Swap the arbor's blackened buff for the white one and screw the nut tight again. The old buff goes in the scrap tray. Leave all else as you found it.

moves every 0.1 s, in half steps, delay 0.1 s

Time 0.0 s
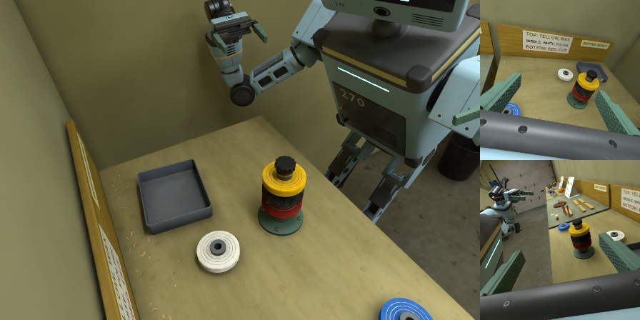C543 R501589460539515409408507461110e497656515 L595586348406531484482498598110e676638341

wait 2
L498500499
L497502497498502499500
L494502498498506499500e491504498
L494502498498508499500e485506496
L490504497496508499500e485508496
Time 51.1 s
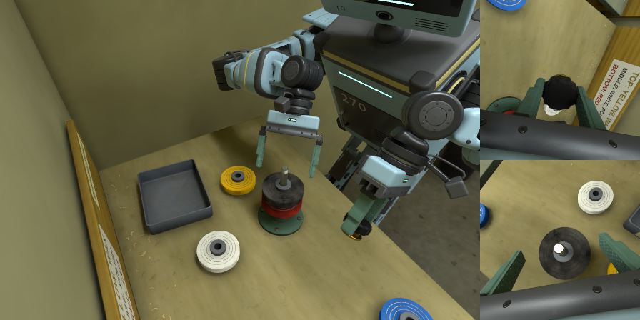C543 R521633375481580443405500532110e490615466 L546617328459585467430447452044e642580322

R498548499
R498538499
R500530497
R500526497
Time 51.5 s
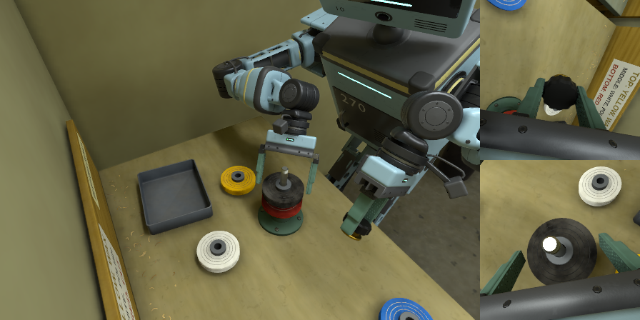C543 R520643374481580443405500532110e489620467 L546617328459585467430447452044e641581322

R498516499
hold
R500498500
R500498500500500500475
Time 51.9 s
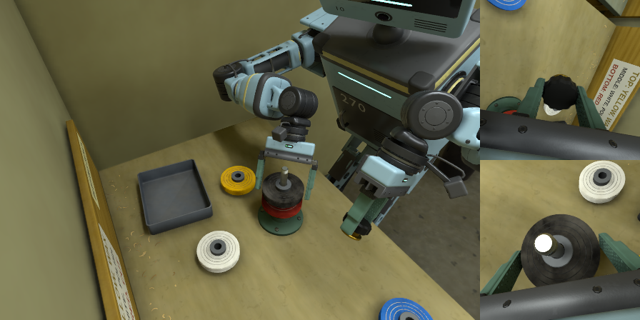C543 R520646374481580443405500532110e489621467 L546617328459585467430447452044e641581322

hold
R500500500
hold
hold
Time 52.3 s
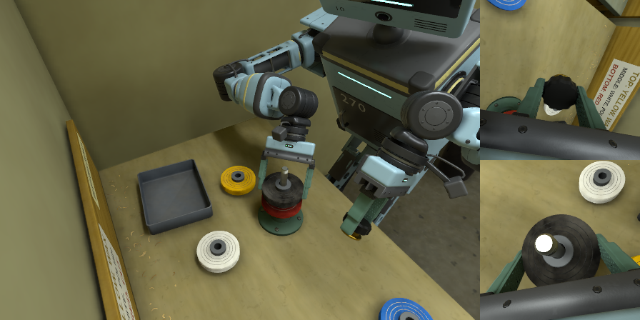C543 R520646374481580443405500532097e489621467 L546617328459585467430447452044e641581322

hold
R500488500
R500472500
R500446500
R500428500
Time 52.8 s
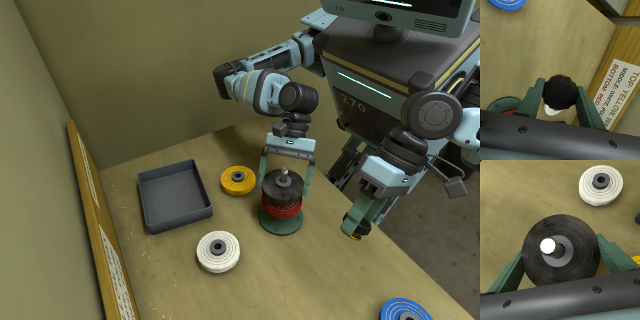C543 R520640374481580443405500532097e489617467 L546617328459585467430447452044e641581322

R500414500
R499414502
R486418504500502500500
R467432509499506502500
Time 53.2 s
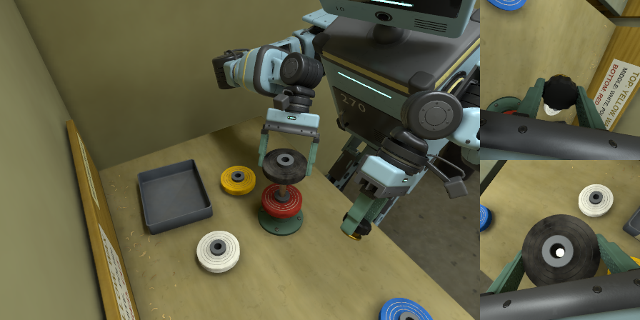C543 R520622374481580443405501532097e490607464 L546617328459585467430447452044e641581322

R433464518499512502500
R410500524500518500500
R395518527500520500500
R395520527500520500500
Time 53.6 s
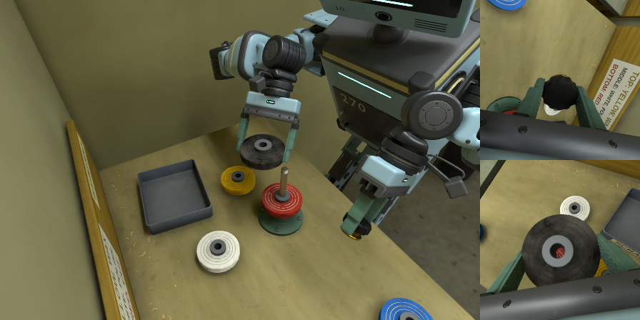C543 R502619379474580445410500543097e486607472 L546617328459585467430447452044e641581322

R397520527500520500500
R397520527500520500500
R397522527500520500500
R397524527500522500500
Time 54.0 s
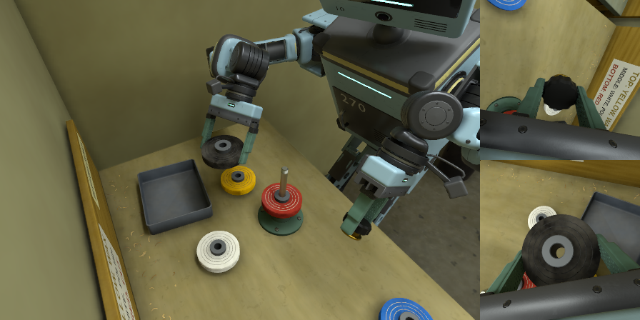C543 R479623385467580450417501556097e483610482 L546617328459585467430447452044e642581322

R403536526502522501500e493510533
R409552526499522502500
R420566522499522502500
R433580518500522500500
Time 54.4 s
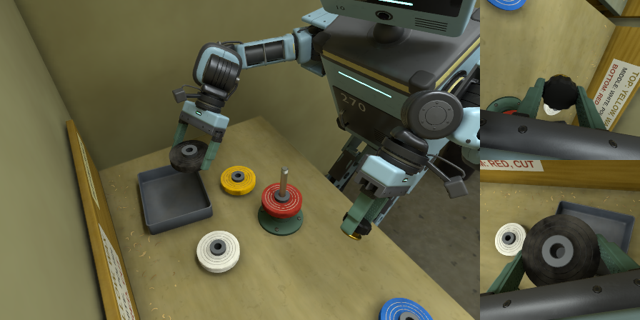C543 R460634390459580456427500569097e482614488 L546617328459585467430447452044e642580322

R450582513500520500500
R465578510500518500500
R478558508500512500500
R489536504499508502500
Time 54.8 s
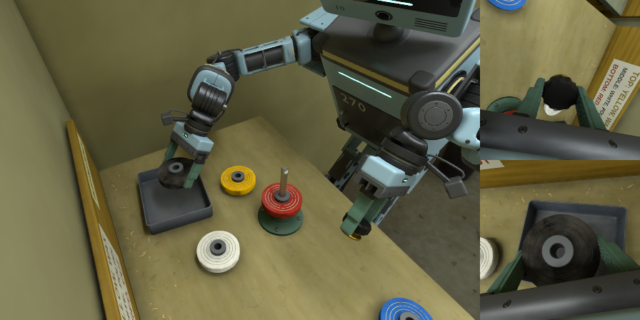C543 R451650393454580461436500577097e483622489 L546617328459585467430447452044e642580322

R495514503
R500504500
hold
hold
hold
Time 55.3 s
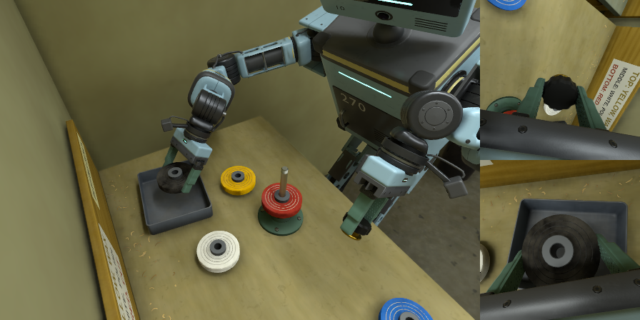C543 R451652393452579462438500578097e483623489 L546617328459585467430447452044e641580322

R494510501
R490522500
R487540500500502500500
R490550500
R494548501
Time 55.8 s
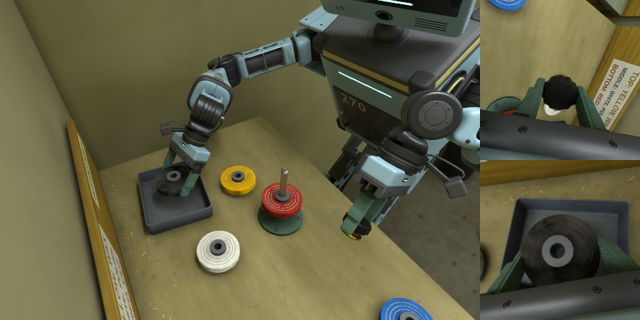C543 R449659393452579462438500579097e484626489 L546617328459585467430447452044e641580322

R497534500500500500500
R500526500
R500520500
R500512500
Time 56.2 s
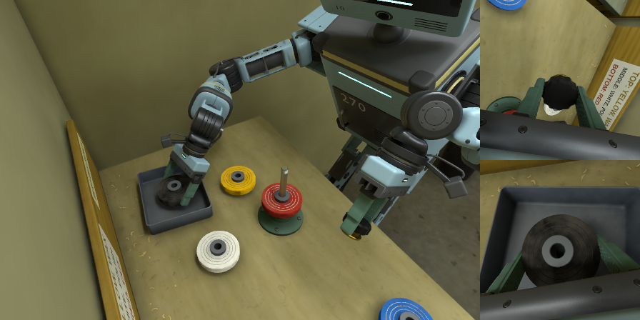C543 R448666393452580463438500579097e484629490 L546617328459585467430447452044e641580322

hold
hold
hold
R500498500500500500514
hold
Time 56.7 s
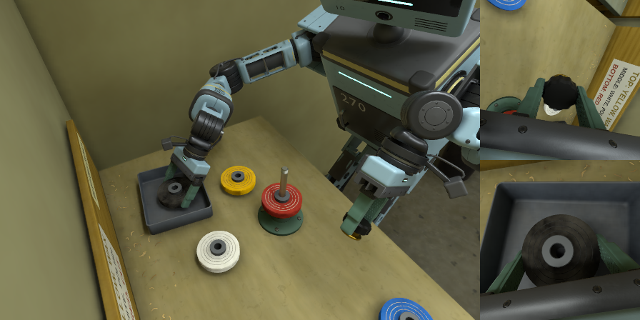C543 R448667393452579463438500579097e484629490 L546617328459585467430447452044e641580322

hold
hold
R502494501
R502482501
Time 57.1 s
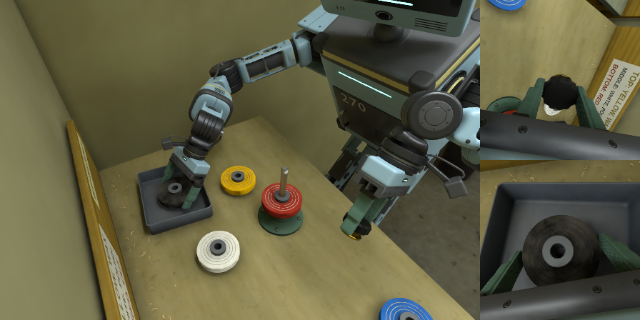C543 R448667393452580463438500579110e484629490 L546617328459585467430447452044e642580322

R500458500
R500432500e491464495
R510418488500496500500e492456488
R527424468500490500500
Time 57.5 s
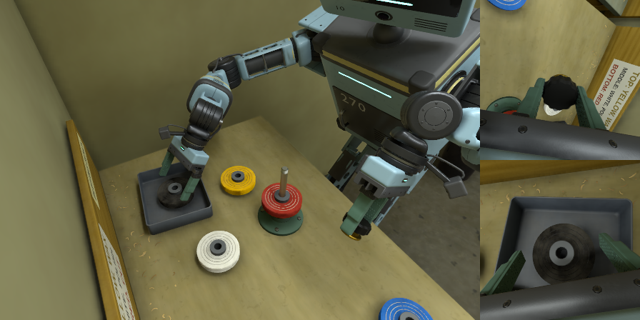C543 R449654392453579462438500578110e483623489 L546617328459585467430447452044e641580322

R544448443500484500500
R560482425499480502500
R569506417499478502500
R570512415499476502500
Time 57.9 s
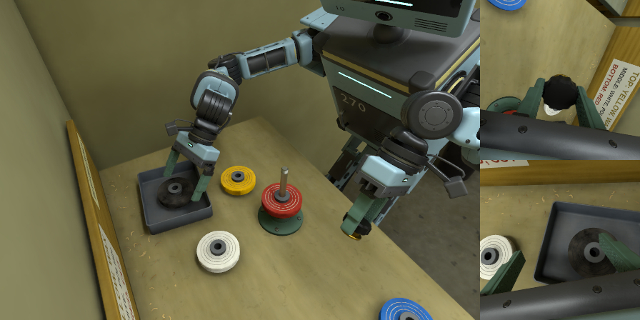C543 R461648377458579455427500569110e485620477 L546617328459585467430447452044e641580322

R570512415499476502500
R571512414497476500500
R569510417497476500500
R564510423499478502500
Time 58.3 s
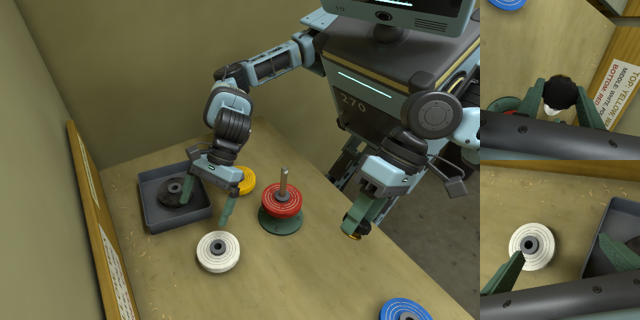C543 R475650359466578448416500555110e492621463 L546617328459585467430447452044e641580322

R551508438499482502500
R534506458497488500500
R518502478497494500500
hold
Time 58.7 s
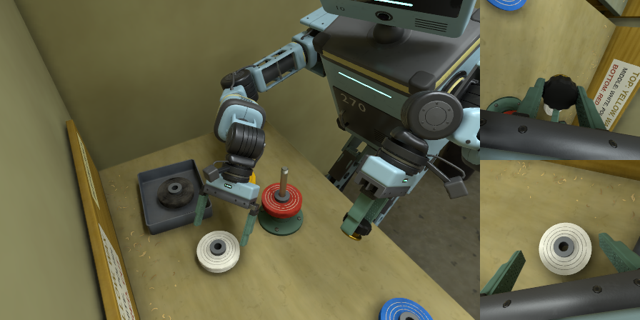C543 R484652349471578444411500546110e497621456 L546617328459585467430447452044e641580322

hold
hold
R497508497
R493520496
R491534495
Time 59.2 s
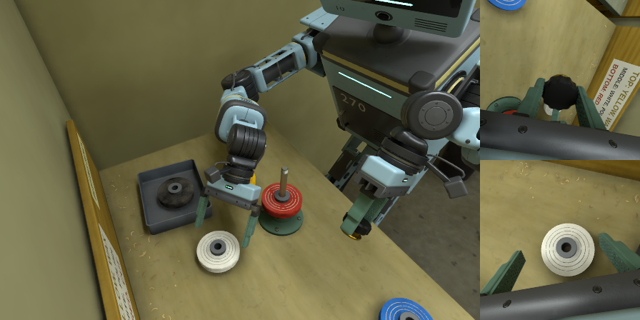C543 R483653348471577444411500546110e497622456 L546617328459585467430447452044e641580322

R488544493
R489542494
R494534495
R495530496
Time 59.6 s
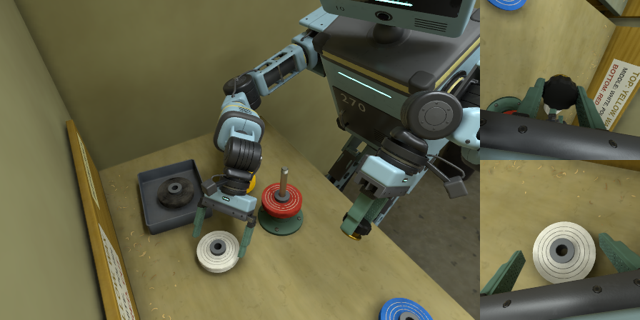C543 R481661347471577444411500546110e499626455 L546617328459585467430447452044e641580322

R497528497
R498526499
R500520497
R500510497
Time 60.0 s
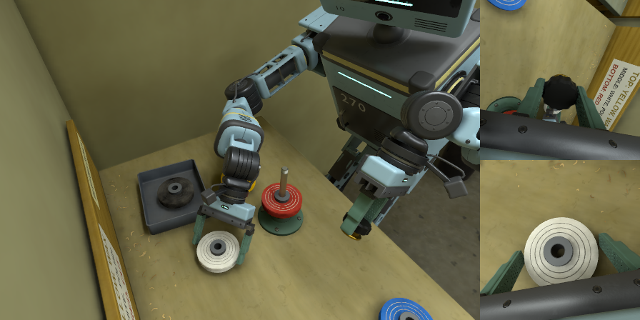C543 R481667347471577444411500546110e500628454 L546617328459585467430447452044e641580322

R500502500
hold
R500500500500500500475
R500500500
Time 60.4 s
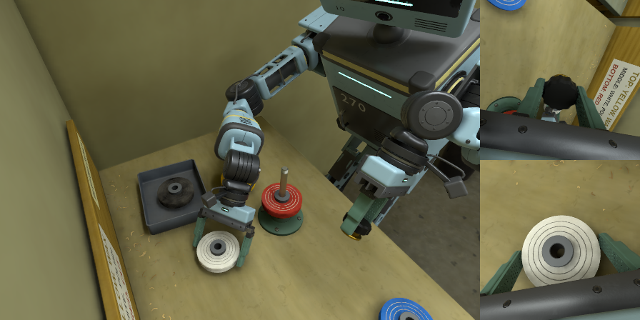C543 R481668347471577444411500546110e500629454 L546617328459585467430447452044e641580322

hold
hold
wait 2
R500488500
R500472500
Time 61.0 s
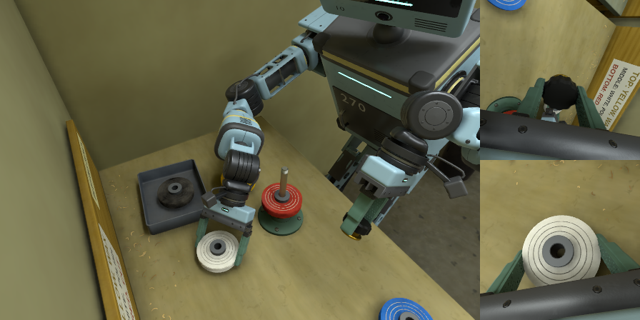C543 R481668347471577444411500546097e500628454 L546617328459585467430447452044e641580322

R500446500
R500424500
R500406500
R502400501
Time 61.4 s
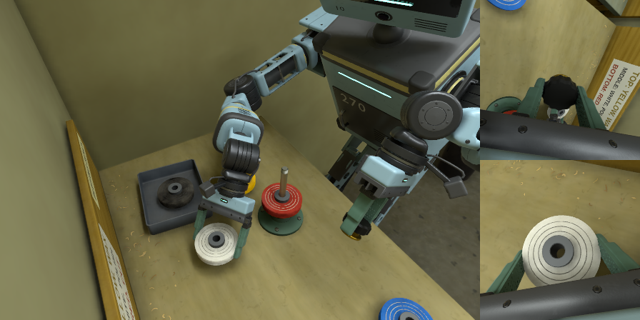C543 R480655347471577444411500546097e498621454 L546617328459585467430447452044e641580322

R502396501
R503396503
R512398507
R524406518502498501500
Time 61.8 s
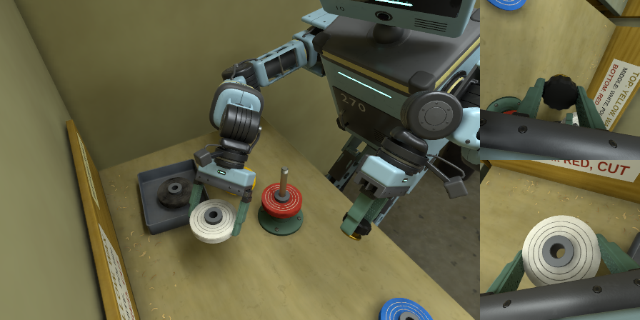C543 R481633347471577444411500546097e498609452 L546617328459585467430447452044e641580322

R546424533502494501500
R563444547500492500500
R576470555500490500500e475492536
R584492559501490498500
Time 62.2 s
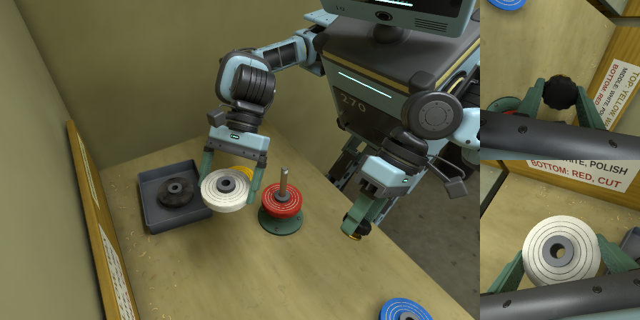C543 R492618354473577442409500542097e494604458 L546617328459585467430447452044e642580322

R585504560501490498500
R585510560501490498500
R581510556500490500500
R573508550500492500500
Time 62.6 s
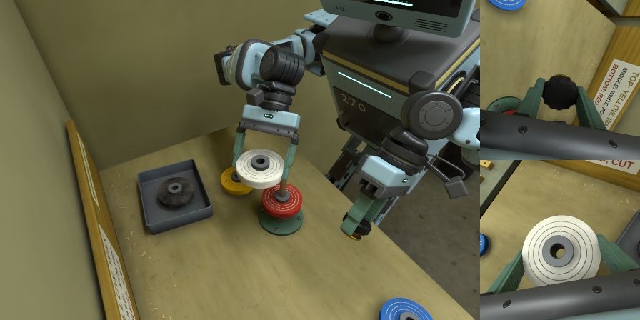C543 R510618367477577441406500535097e490606463 L546617328459585467430447452044e642580322

R553506536501494498500
R532506521
R515504510
hold
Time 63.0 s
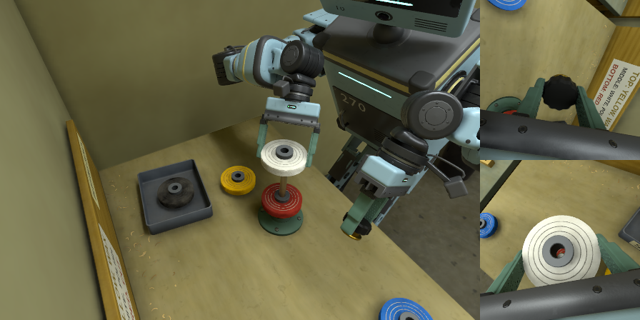C543 R520619374480577440405500532097e490607464 L546617328459585467430447452044e642580322

R500500500500498500500
hold
hold
R500508500
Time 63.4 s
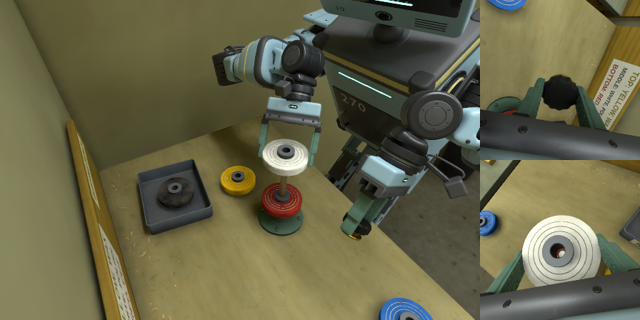C543 R520619374480577440405500531097e490607464 L546617328459585467430447452044e641580322

R501518498
R501522498
R500526500
R499536502
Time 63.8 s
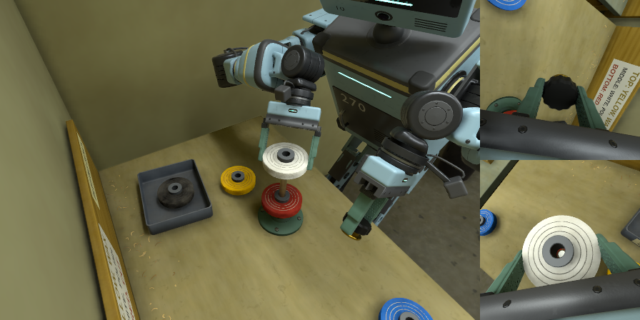C543 R520623373480577440405500531097e490610465 L546617328459585467430447452044e641580322

R500548500
R500564500
R500592500
R499568502
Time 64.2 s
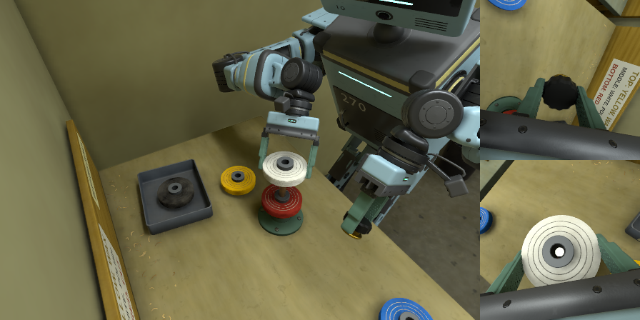C543 R520634373480577440405500531097e489617467 L546617328459585467430447452044e641581322

R500554503
R499540502
R499526502
hold
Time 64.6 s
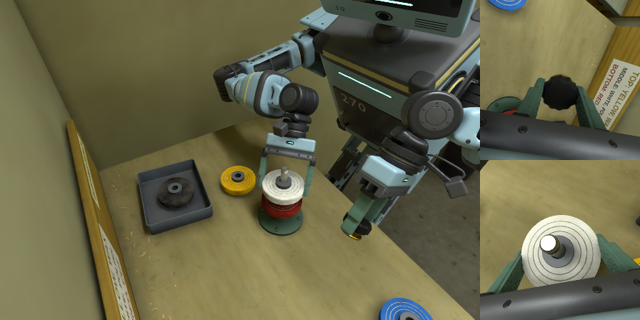C543 R520645373480577440405500531097e490623468 L546617328459585467430447452044e642580322

hold
hold
R500500500500500500513
hold
hold
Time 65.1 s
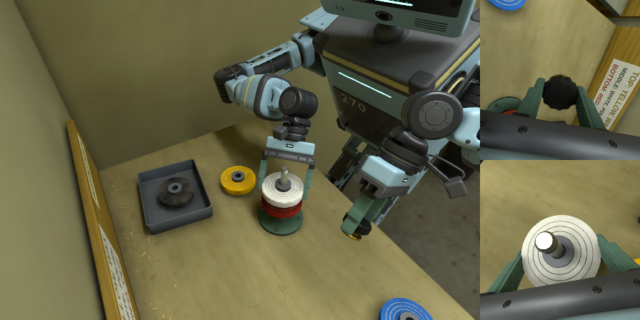C543 R520646373480577440405500531097e490623468 L546617328459585467430447452044e641580322

hold
hold
hold
R500492500
R500482500
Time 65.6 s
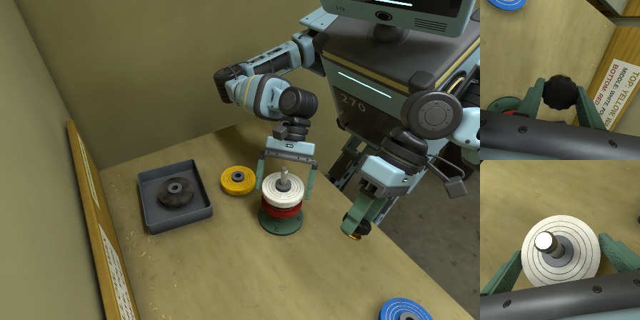C543 R520646374480578440405500531110e490623468 L546617328459585467430447452044e641580322

R500462500e497470495
R500438500
R499416502
R500404503
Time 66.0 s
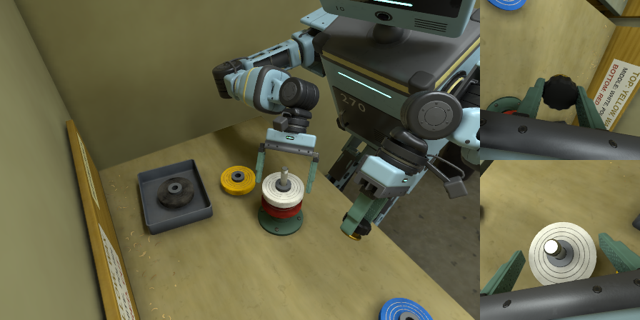C543 R520635374480577440405500531110e489615466 L546617328459585467430447452044e641580322

R489412514500504500500
R467434537503506500500
R445464561503510500500
R436490574501512498500
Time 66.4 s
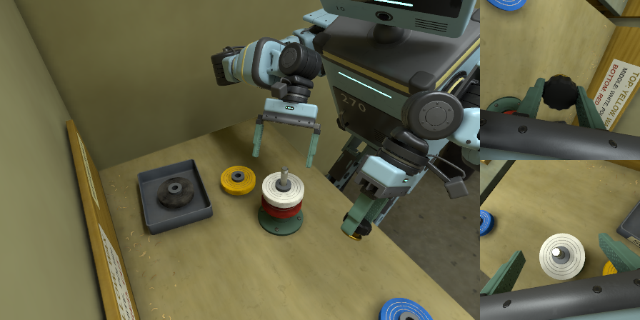C543 R516618379479578441406500534110e487607471 L546617328459585467430447452044e642580322

R432510579501512498500
R431518578504512498500
R436532571504514498500
R444552565504516498500
